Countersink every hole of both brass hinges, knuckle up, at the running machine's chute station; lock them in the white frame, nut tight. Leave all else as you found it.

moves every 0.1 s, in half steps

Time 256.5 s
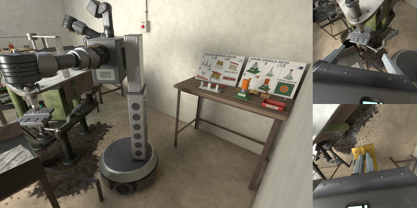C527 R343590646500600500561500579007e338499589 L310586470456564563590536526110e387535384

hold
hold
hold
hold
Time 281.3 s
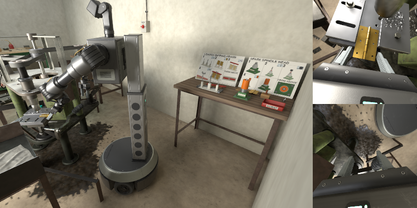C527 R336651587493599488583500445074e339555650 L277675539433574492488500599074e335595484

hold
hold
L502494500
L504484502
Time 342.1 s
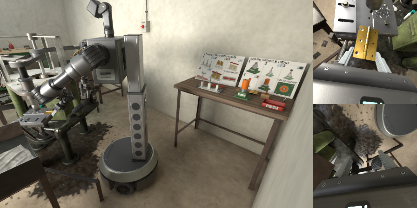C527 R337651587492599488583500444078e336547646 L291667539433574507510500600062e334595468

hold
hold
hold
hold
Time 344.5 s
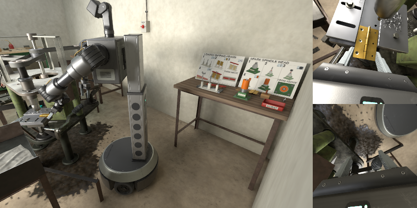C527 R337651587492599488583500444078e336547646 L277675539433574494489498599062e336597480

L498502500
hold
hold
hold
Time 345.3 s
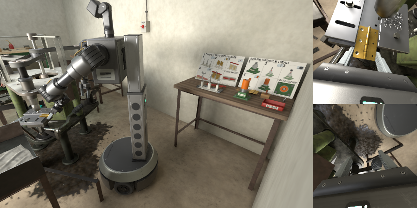C527 R337651587492599488583500444078e336547646 L277675540433574494489498599062e336597481

hold
hold
hold
hold
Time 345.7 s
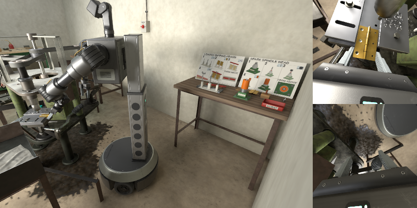C527 R337651587492599488583500444078e336547646 L277675540433574494489498599062e336597481

hold
hold
hold
R500500500500500500504 L502498500500500500512
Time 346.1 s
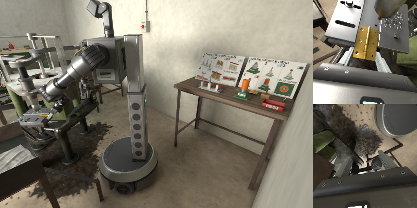C527 R337651587492599488583500444078e336547646 L277675540433574494489498599062e336597481

hold
hold
L500500500
hold
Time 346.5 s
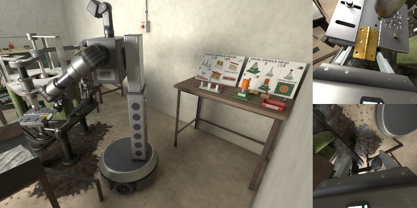C527 R337651587492599488583500444082e336547646 L277675539433574494489498599074e336597481

hold
L502496500
L504486502
L506474501
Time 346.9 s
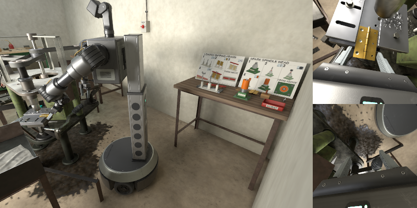C527 R337651587492599488583500444082e336547646 L277675540433574494489498599074e336597480

L510464501
R499500494 L510462499498502500460
R496502474 L504476498498508498460
R489504449 L493490495500514498460
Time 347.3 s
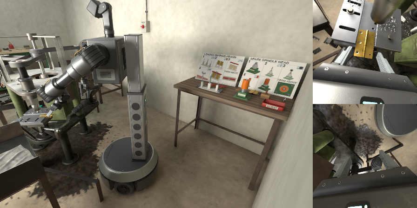C527 R336651585492599488583500444082e335548644 L279668540433574495492499600068e335596477

R482508419 L489496489500522498460
R479516406 L487498487498528498460
R481532409e475530406 L485496489498534498461
R485546431e485536425 L487496489500534496500
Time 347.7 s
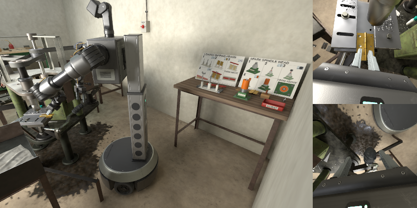C527 R333654569492599489583500444082e329552628 L276667538434575507510500600011e331590471

R490560457 L487496489500532496500
R494568478 L489498491500528496500
R495574488 L491498493498522498500
R497572492 L492500497500516498500
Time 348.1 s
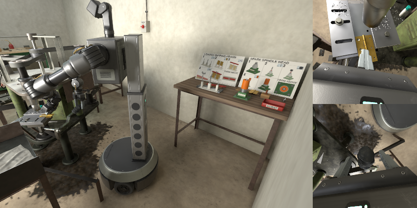C527 R331667562492599489583500444082e329562620 L274667536438576519529500596000e329585464

R497562494e509544487 L487510495
R500548498 L482516496
R498526498 L486522499
R500508500 L490520499
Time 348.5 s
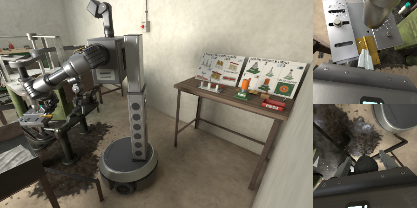C527 R331677561492599489583500444082e331570618 L271669535439577521532500595000e329585465

L496520500
L500516500
L500510500
L498508498
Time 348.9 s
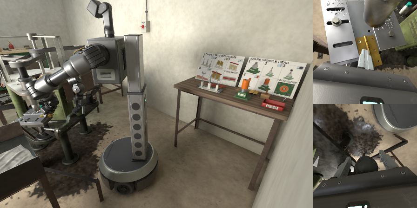C527 R331677561492599488583501444082e331570618 L270672535439576521532500595000e329586466

L483508496
L467508493
L459508490
L465508489
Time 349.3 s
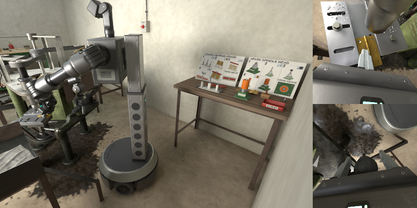C527 R331677561491599488583501444082e331570618 L266672535439576521532499595000e329586468

L477508492
hold
hold
hold
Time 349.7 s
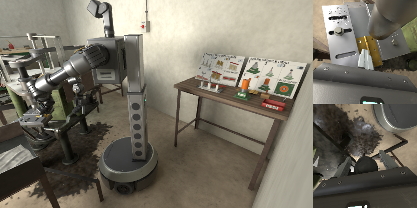C527 R331677561492599488583501444082e331570618 L263672534439576521532499595000e329586469

hold
hold
hold
hold
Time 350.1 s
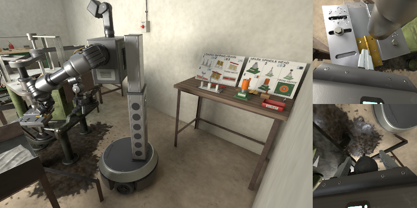C527 R331677561492599488583501444082e331570618 L263672534439576521532499595000e329586469

hold
hold
hold
hold
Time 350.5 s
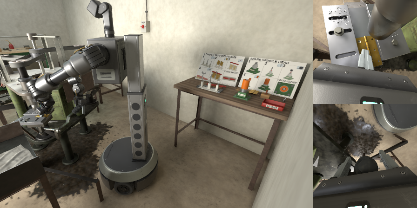C527 R331677561492599488583501444082e331570618 L263672534439576521532499595000e329586469

hold
hold
hold
hold
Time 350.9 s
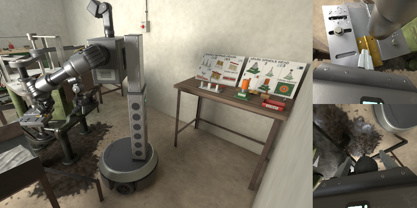C527 R331677561492599488583501444082e331570618 L263672534439576521532499595000e329586469

L500496498
L504486498
L524480502
L549482503
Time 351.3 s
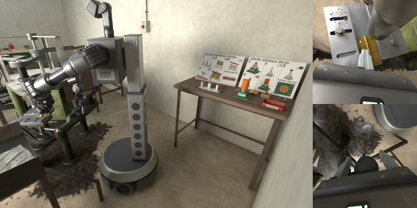C527 R330677561492599488583500444082e331570618 L263670534439577521532500595000e328584467

L567486506e501496472
L567484508e500494478
L549474505
L526464501
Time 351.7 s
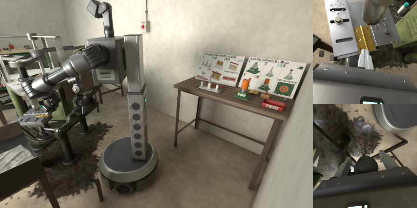C527 R331677561492599488583500444082e331570618 L276666535439577521532500595000e328583462

L510472499
hold
hold
hold
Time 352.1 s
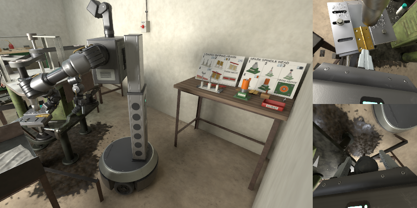C527 R331677561492599488583500444082e331570618 L278663535439577521532500595000e328582460

hold
hold
hold
hold
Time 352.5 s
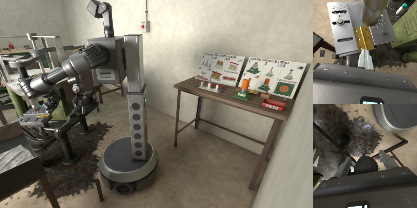C527 R331677561492599488583500444082e331570618 L278662535439577521532500595000e328582460

hold
hold
hold
hold
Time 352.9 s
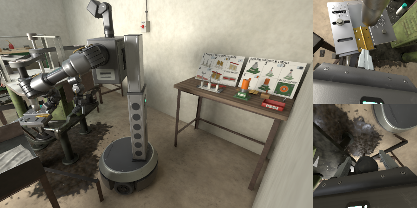C527 R331677561492599488583500444082e331570618 L278663535439577521532500595000e328582460

hold
hold
hold
hold
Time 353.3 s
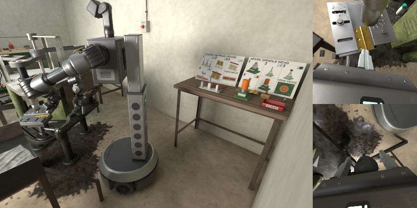C527 R331677561492599488583500444082e331570618 L278663535439577521532500595000e328582460

R500512504
R501526512e511528515
R504544522e521548526
R507560531
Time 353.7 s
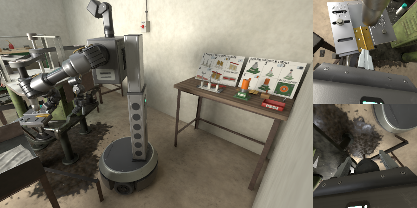C527 R331681563492599489583500444082e332574620 L278662535439577521532500595000e328582460

R507574533
R507576529e530558519
R504576524e536564519
R504572520
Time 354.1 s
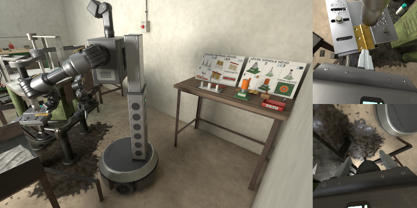C527 R332693568492599489583500444082e338584624 L278662535439577521532500595000e328582460

R503564514
R501556510
R501542506
R500528502
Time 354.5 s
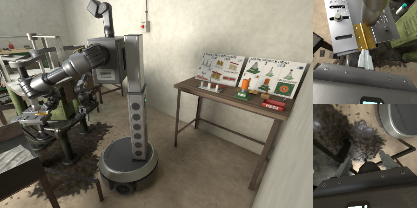C527 R332703571492599488583500444082e342591624 L278662535439577521532500595000e328582461

R500522502
R500522502
R500522502
R500520500
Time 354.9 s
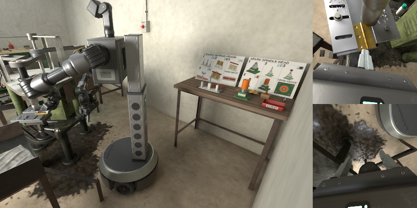C527 R332705571492599488583500444082e343592624 L278662535439577521532500595000e328582460

R500520500
R500522500
R500524500
R500526500
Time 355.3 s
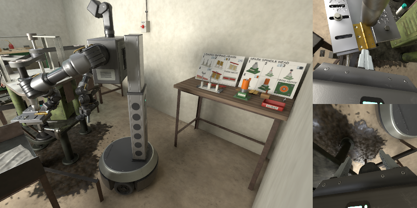C527 R332707571492599488583500444082e343594624 L278662535439577521532500595000e328582461

R500526500
R500526500
R502524500
hold
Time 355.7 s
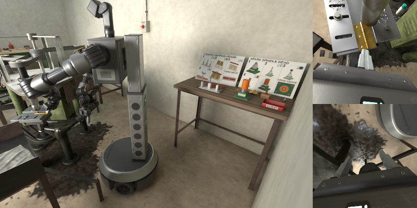C527 R332709571491599487583500444082e344595623 L278662535439577521532500595000e328582461

hold
L498500500
R500516500
hold
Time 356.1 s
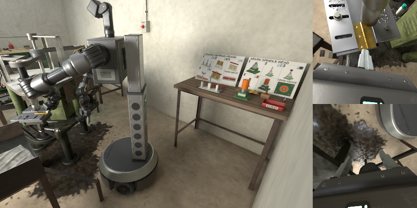C527 R332709571492599487583500444082e344595623 L278662535439577521532500595000e328582461

hold
hold
hold
R500506500
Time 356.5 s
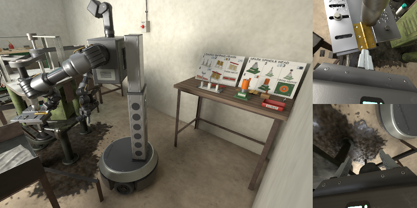C527 R332709571491599487583500444082e344595623 L278662535439577521532500595000e328582460

R500496500
R500484498
R500470496e486478499
R499452490e478466498
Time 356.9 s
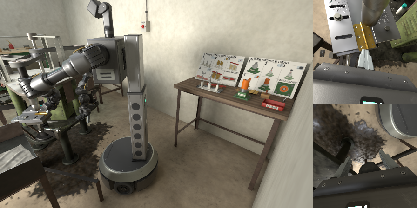C527 R332705571492599488583500444082e342592624 L278662535439577521532500595000e328582460

R499438486
R496430482
R496432478 L498504500
R496438476 L494518501
